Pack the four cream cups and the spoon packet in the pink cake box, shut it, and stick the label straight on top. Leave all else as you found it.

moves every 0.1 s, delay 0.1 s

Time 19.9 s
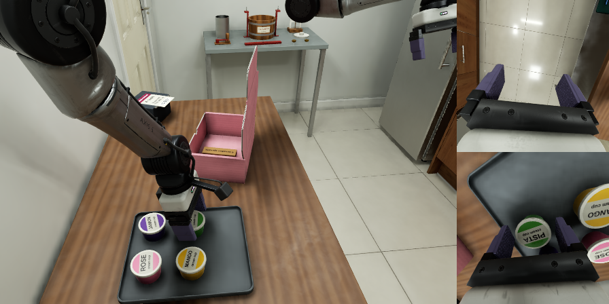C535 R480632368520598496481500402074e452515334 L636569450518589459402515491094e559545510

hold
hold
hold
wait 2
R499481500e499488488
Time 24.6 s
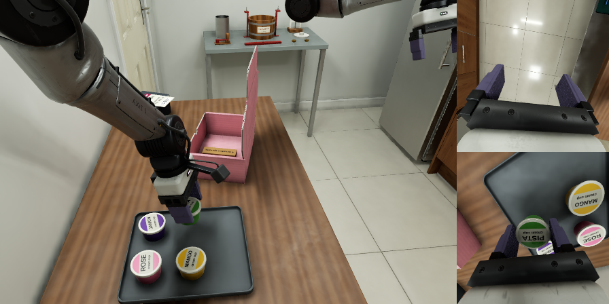C535 R478619369520598496481500402056e452507327 L636569450518589459402515491094e559545510

R511466538
R515481548
R515492553
R516498554
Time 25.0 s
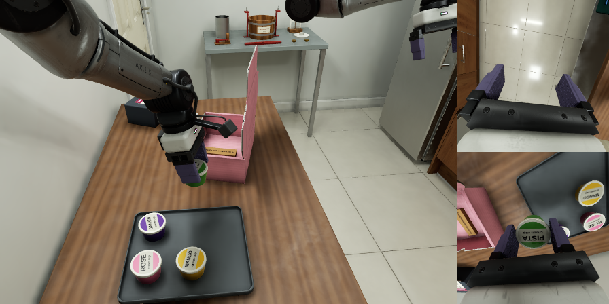C535 R483605382520598496481500402056e450506327 L636569450518589459402515491094e559545510

R517500555e504535534
R516500555e506535536
R516500554e506533539
R515500553e506530542
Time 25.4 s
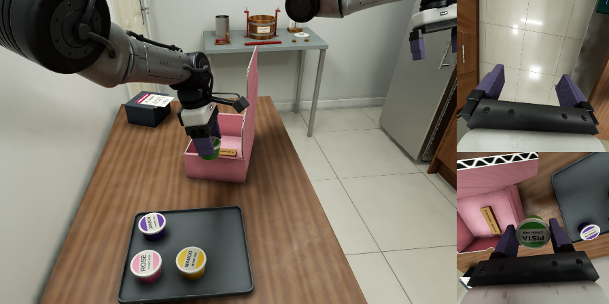C535 R490604405521598496481500402056e452520341 L636569450518589459402515491094e559545510

R516500554e507528544
R517500554e509526546
R516500554e510523547
R515500553e511520548
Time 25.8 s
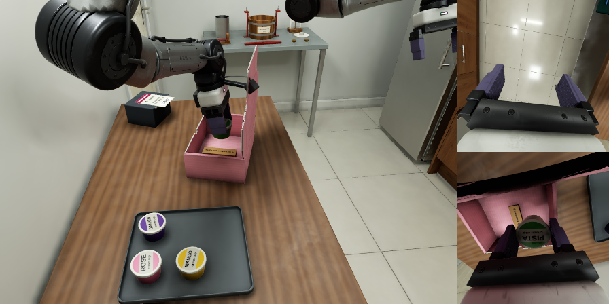C535 R497605427521598496481500402056e455532359 L636569450518589459402515491094e559545509

R515502552e512518547
R512511541
R508518529
R504514514
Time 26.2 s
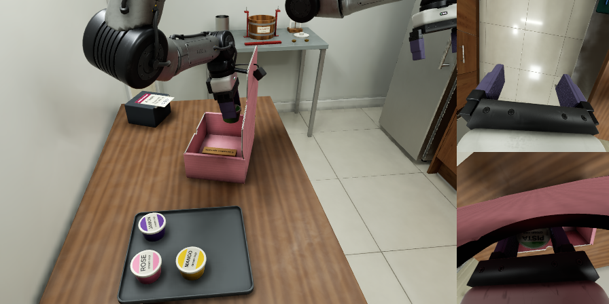C535 R503606448521598496481500402056e460540378 L636569450518589459402515491094e559546510

hold
hold
hold
R502516500
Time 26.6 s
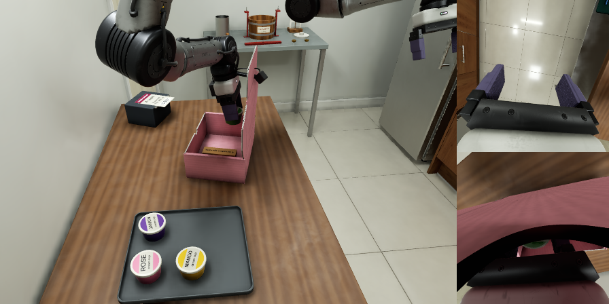C535 R504610451521598496481500402056e462541382 L636569450518589459402515491094e559546509

R504533499
R506543498500499500500e517506509
R506542498e519506509
R505535499
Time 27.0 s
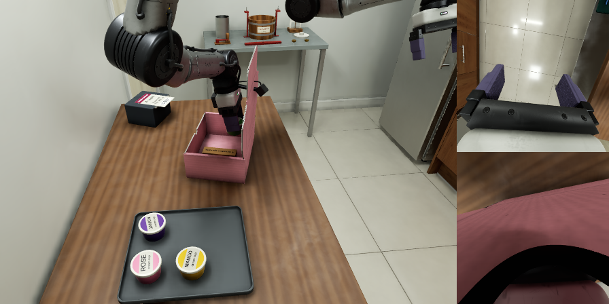C535 R505621451521598496481500402056e465542385 L636569450518589459402515491094e559545510

R503524500501500501510
R501512499
hold
hold
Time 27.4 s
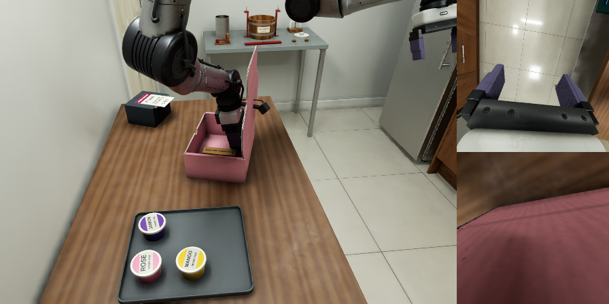C535 R507632451520598497482500402061e470544388 L636569450518589459402515491094e559545510

hold
hold
R497482501
R494464501
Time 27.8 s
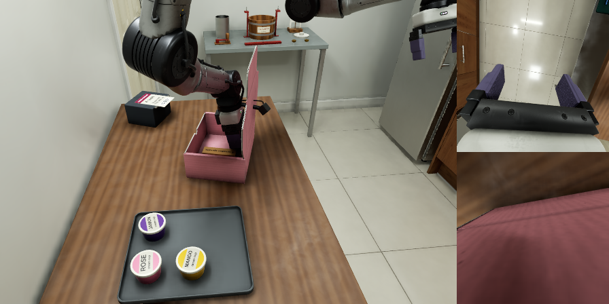C535 R507632451520598497482500402066e470544388 L636569450518589459402515491094e559545510

R491452500e481493483
R490451495499501499509e481492481
R485459483499501498500e478489474
R478472468499502497500e476485466
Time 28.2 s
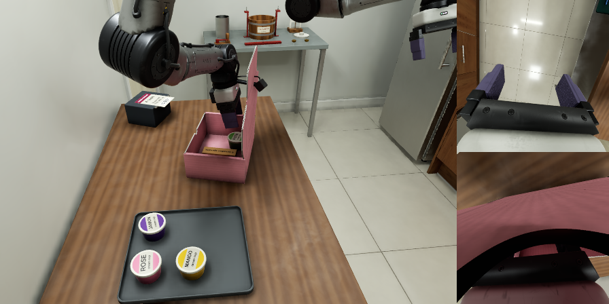C535 R503612450521598497481500402066e463541382 L636569450518589459402515491094e559545510

R474487457499502496500e477482460
R474498453499502496500e480480459
R475503452499502496500e483478460
R475504452499503496500e485477462
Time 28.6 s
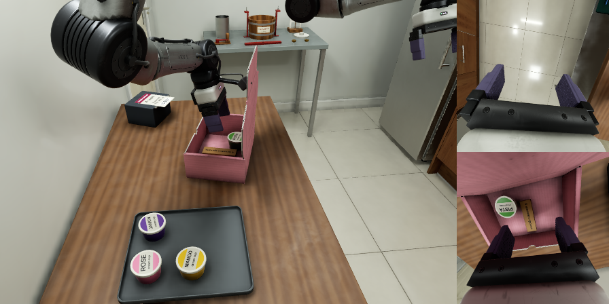C535 R493608433525597495479500402075e454534366 L636569450518589459402515491094e559546510

R474504452498503496500e487476464
R474505452498502496500
R474505452499502496500
R475506453499502496500
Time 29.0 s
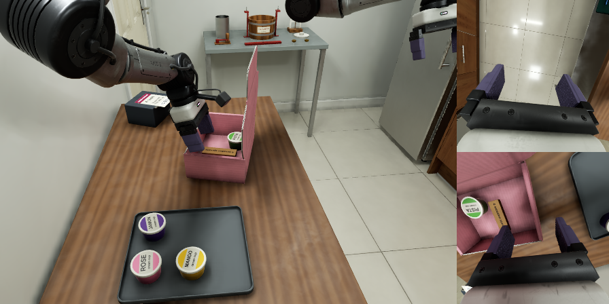C535 R482610413530595492475500403075e448524352 L636569450518589459402515491094e559545510

R475507453499502496500e494477473
R475508453499502497500
R475509452499502497500
R475509453499502497500
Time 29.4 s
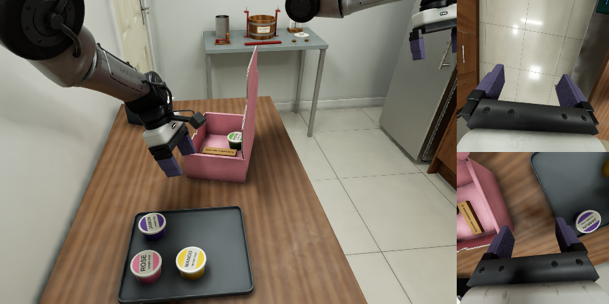C535 R471613393535593490472500404075e444515340 L636569450518589459402515491094e559545510

R475509454499502497500
R475509454499502497500e499486487
R477508458499502497500e501490489
R481507464499501497500
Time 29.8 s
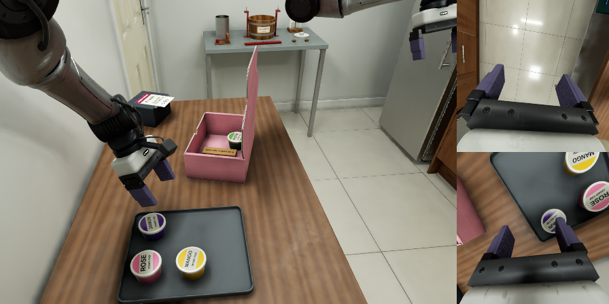C535 R460616374539591488470500405075e443507334 L636569450518589459402515491094e559545510

R489504479
R496502492
hold
hold
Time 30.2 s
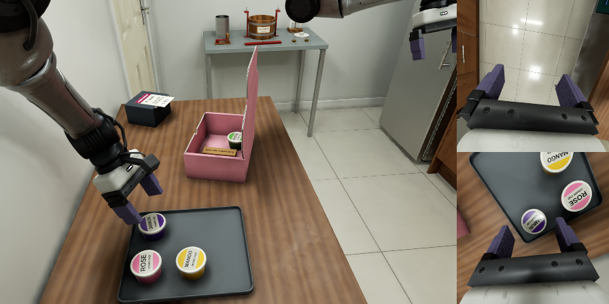C535 R456618367541590487469500405075e443505332 L636569450518589459402515491094e559546510

hold
hold
R502513500502500507500
R503527499504500514500
R506534498505500516500
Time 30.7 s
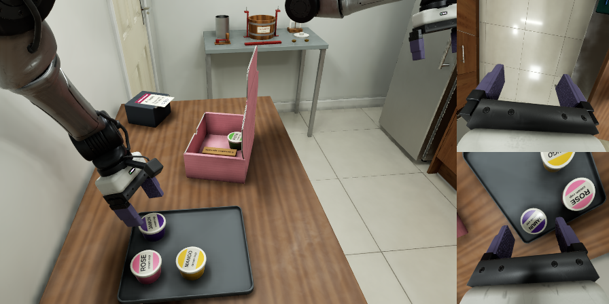C535 R457621367535593488469500405075e443506332 L636569450518589459402515491094e559546510

R504531498505500514500
R502520499503500508500
hold
hold
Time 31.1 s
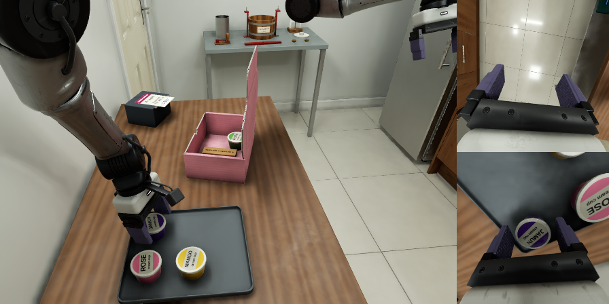C535 R458632366520598494469500405075e449513334 L636569450518589459402515491094e559546510

R500499500500500500480
hold
hold
hold
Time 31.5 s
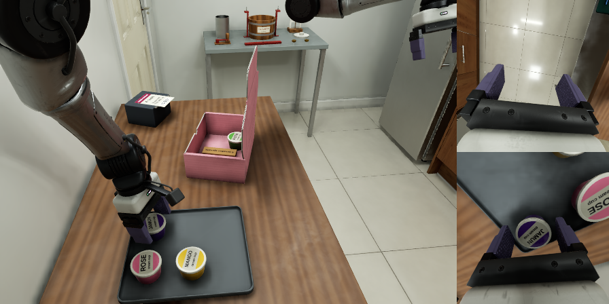C535 R458632366520598494469500405073e449513334 L636569450518589459402515491094e559546510

hold
hold
hold
hold
R500482500
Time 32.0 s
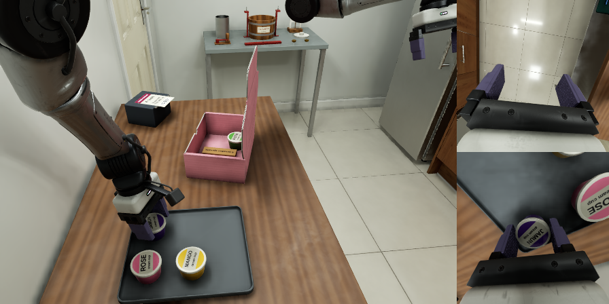C535 R458632366520598494469500405057e449513334 L636569450518589459402515491094e559546510

R500463500500499501500e499475478
R501451502e499468473
R506449508500499500500e499470477
R513455521500498499500e499480486
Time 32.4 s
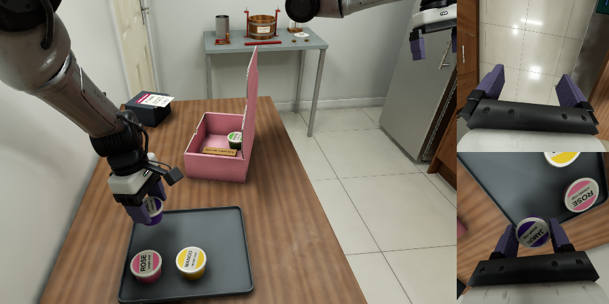C535 R459617367519598494470500405057e448504327 L636569450518589459402515491094e559545510

R519465531e501493495
R526481540500498500500
R530492545500497500500
R531498547500497500500
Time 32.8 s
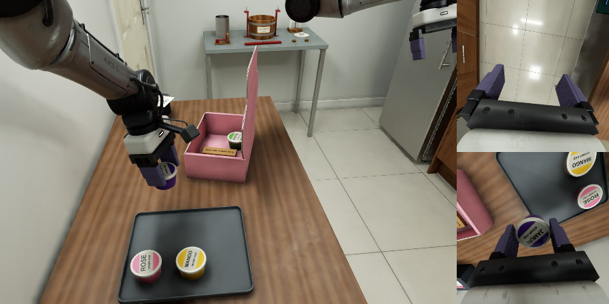C535 R467605380519598494473500404057e448501324 L636569450518589459402515491094e559545510

R531500546500497500500
R530500546e509533525
R530500546501498500500e511534527
R530500546501497500500e512533530
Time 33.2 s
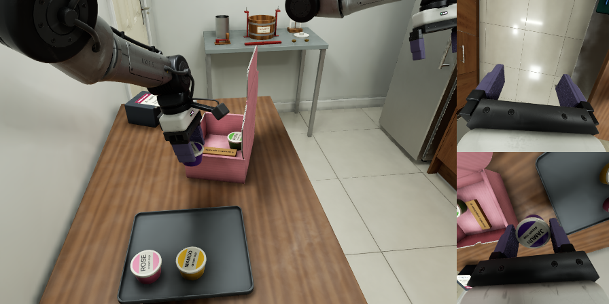C535 R480605399520598495476500403057e451514334 L636569450518589459402515491094e559545510

R530500546500497500500e513532533
R530501546e515531536
R530503544500498500500e516529536
R523511535500498500500e515524531
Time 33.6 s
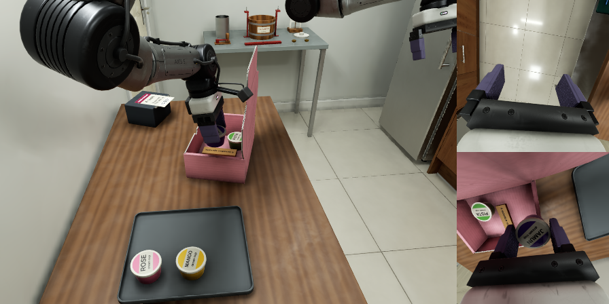C535 R493605418520598496480500402057e456527347 L636569450518589459402515491094e559545509

R516518524
R507514512
R502505504
hold
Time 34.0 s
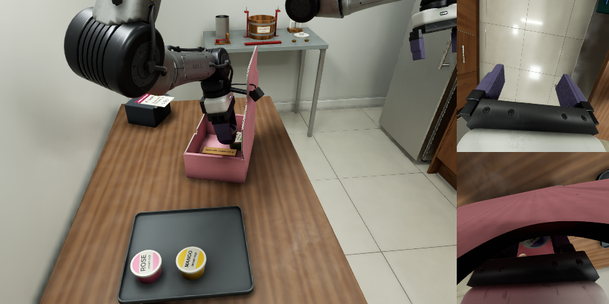C535 R499610427520598496481499402057e461535358 L636569450518589459402515491094e559545510

hold
R503516500
R505533499
R507542499501499499500
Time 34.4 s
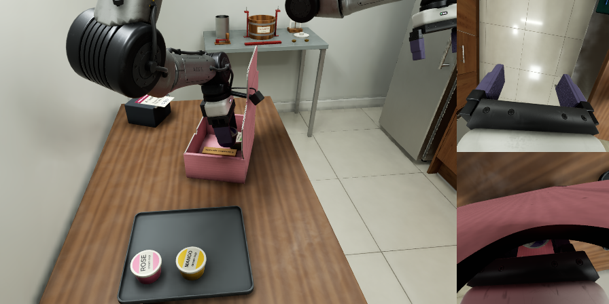C535 R499615426520598496481500402057e462535358 L636569450518589459402515491094e559545510

R506541499e515509512
R504534498e514508511
R504523499500500500509
R501511499
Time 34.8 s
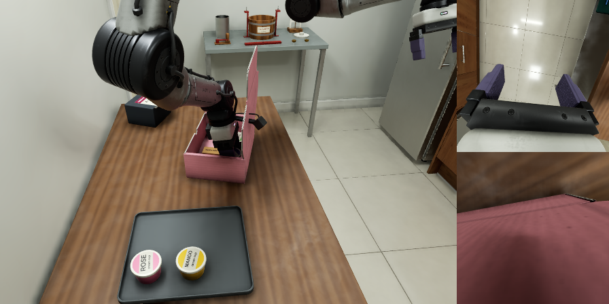C535 R502630426521598497482501402057e467539364 L636569450518589459402515491094e559545510

R501504500
hold
hold
hold
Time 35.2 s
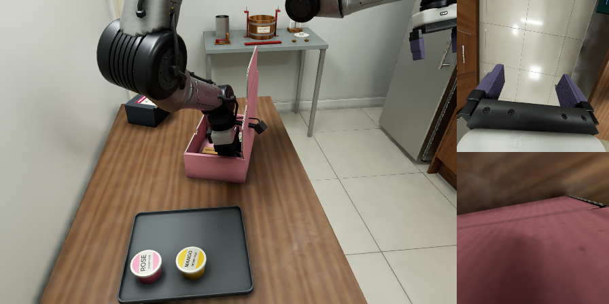C535 R502632426521598497482501402066e468540365 L636569450518589459402515491094e559545510

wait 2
R497479500
R493458500500501500509
R489445495499503500500e480485477
R488446486498508499500e479482475
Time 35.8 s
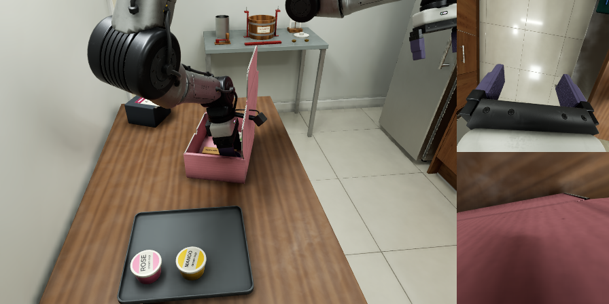C535 R501624426521598497482501402066e465538362 L636569450518589459402515491094e559545510

R488462465497517498500e476477472
R486482445496527496500e473473471
R485497434495531496500e476472472
R486503433495532496500e480473474
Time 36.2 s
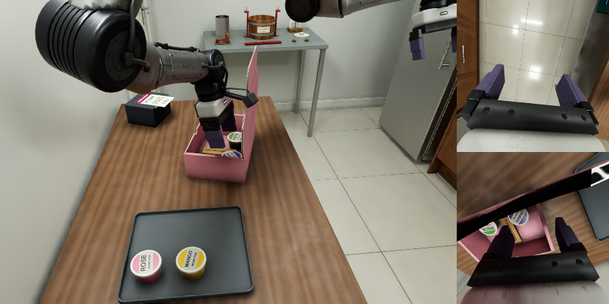C535 R496608413521597489460498408075e455529351 L636569450518589459402515491094e559545510

R486507434495531496500e485475477
R486509434495530495500e488477479
R485510434495529496500e491478480
R486511434496528496500e494480482
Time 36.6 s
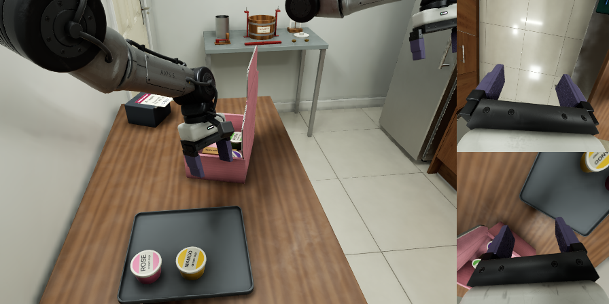C535 R489610385518594473424496435075e448518341 L636569450518589459402515491094e559545510

R486512435496527496500e496482484
R485512437496526497500e498485486
R486511444497524497500e499489489
R489509453497520497500e500492492
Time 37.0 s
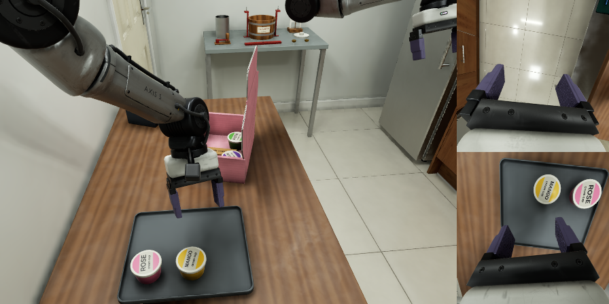C535 R483615359510592462405498470075e447511334 L636569450518589459402515491094e559545510

R494506473498511499500
R498502491
R500500501500500500500
hold
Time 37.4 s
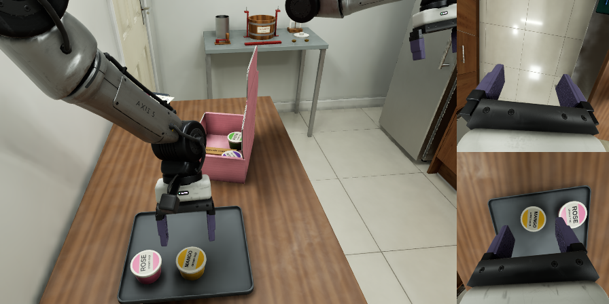C535 R480618346505591458401500488075e447508332 L636569450518589459402515491094e559545510

R500500500
R501503500
R501514497503500501500
R502527493506499501500
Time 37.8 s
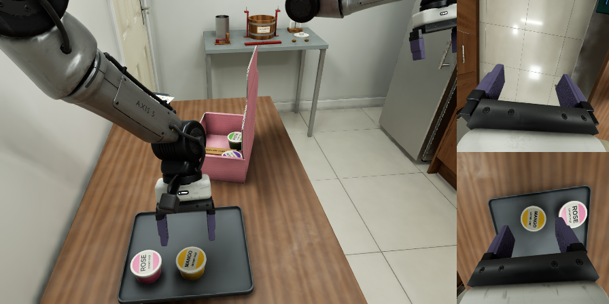C535 R480618346505591458401500488075e447508332 L636569450518589459402515491094e559545510

R502533490507499501500
R501530491507500501500
R501519495
R501507498502500500500
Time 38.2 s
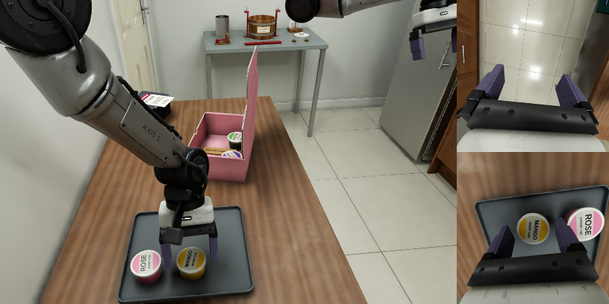C535 R481630342504594466401500487075e450514334 L636569450518589459402515491094e559545510

hold
R499499500500500500481
hold
hold
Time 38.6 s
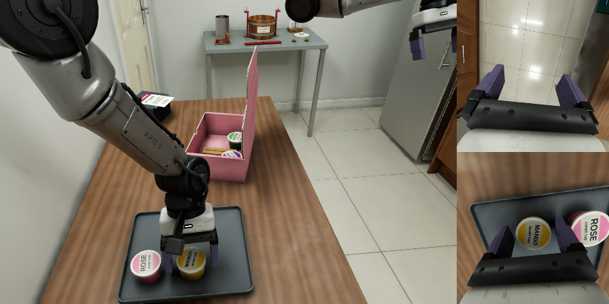C535 R481632342504595468401500487075e451515335 L636569450518589459402515491094e559545510

hold
hold
hold
hold
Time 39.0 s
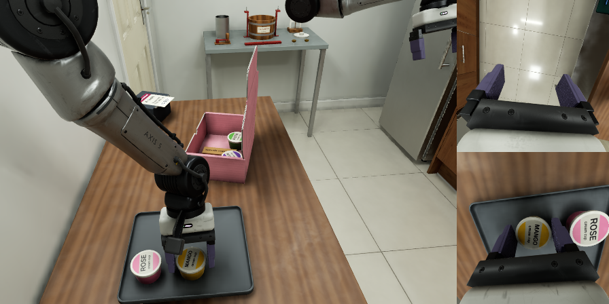C535 R481632342504595468401500487059e451515335 L636569450518589459402515491094e559545510

hold
hold
hold
R500481500500497500500e498486487
R500462500500495500500e495471476
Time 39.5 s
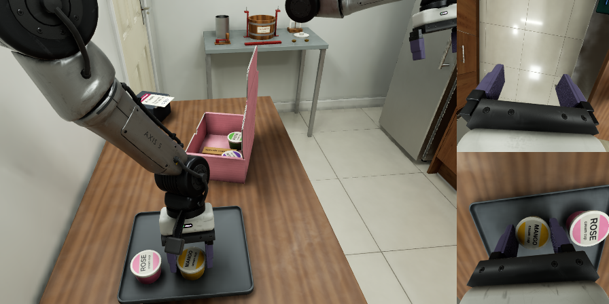C535 R481632342504595468401500487057e451515335 L636569450518589459402515491094e559545510

R500449503500492500500
R502449512500490500500
R503456527500487500500
R504467539500484500500
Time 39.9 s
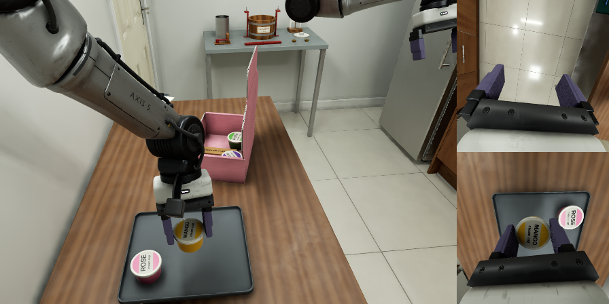C535 R481611345508594468403500475057e448502325 L636569450518589459402515491094e559545509

R505481550500483500500
R506492556500483500500e496519517
R506498558500483500500e497525522
R506500557500483499500e497526524
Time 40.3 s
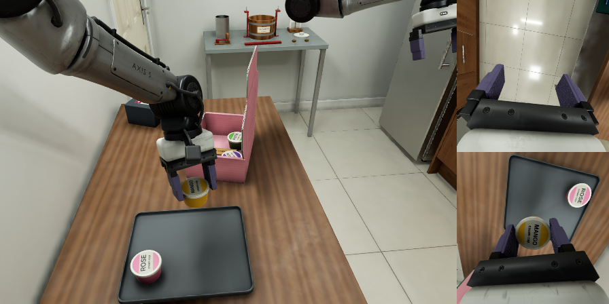C535 R483604366515595471412499452057e446503328 L636569450518589459402515491094e559545510

R505500557501484500500e497526527
R504500557501484500500e499526529
R505500556500483500500e500525530
R505500556500483500500e501525531
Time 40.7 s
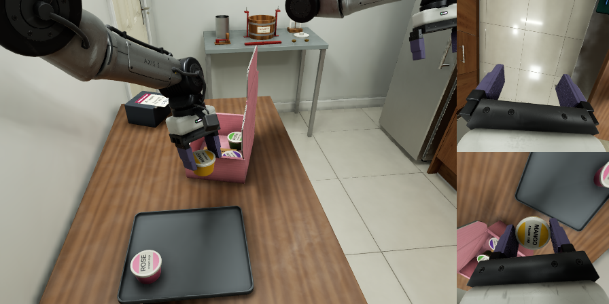C535 R486604389522595476426500433057e445514339 L636569450518589459402515491094e559546510

R505500557500484500500e503525533
R505500557500484500500e504524534
R505500557501484500500e506522534
R505500556501484500500e507521535
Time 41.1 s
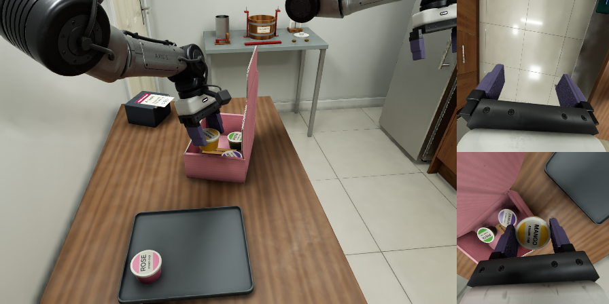C535 R488604413527595481444500417057e446524352 L636569450518589459402515491094e559545509

R505500556500484500500e509520536
R504500557500483500500e510519538
R504500557500483500500e511517538
R504502555501484500500e513516538
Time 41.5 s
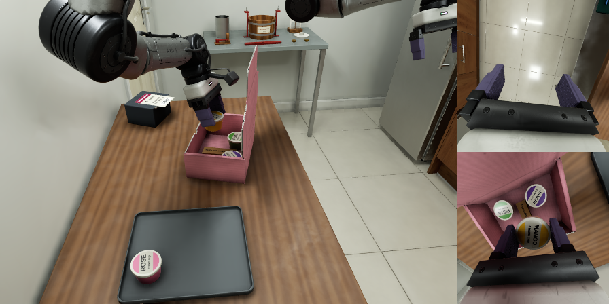C535 R490604437531595489465500406057e450532367 L636569450518589459402515491094e559545509

R504511544501488500500
R503518530500491500500
R501514515
hold
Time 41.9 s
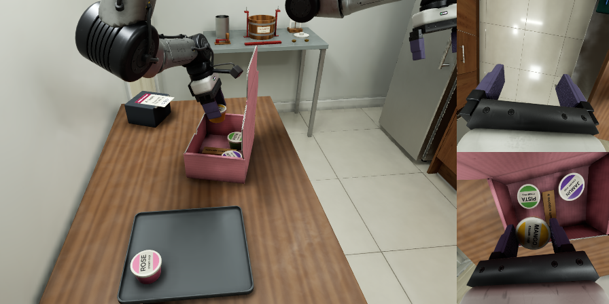C535 R492609453532594493481500402057e455538381 L636569450518589459402515491094e559545510

hold
hold
hold
hold
R500517500
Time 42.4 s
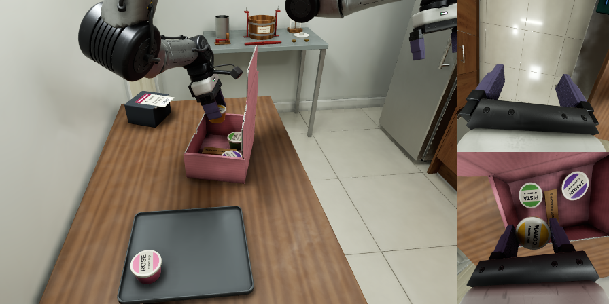C535 R492610454532594494481500402057e456538383 L636569450518589459402515491094e559545510

R500534500
R501544500e516508512
R501542500
R500535499
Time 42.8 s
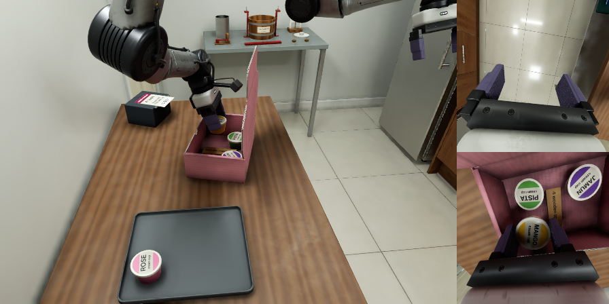C535 R492621454532594494481500402057e459540386 L636569450518589459402515491094e559545510

R499524500501499501509
R500512500
R501504500500500500500
hold
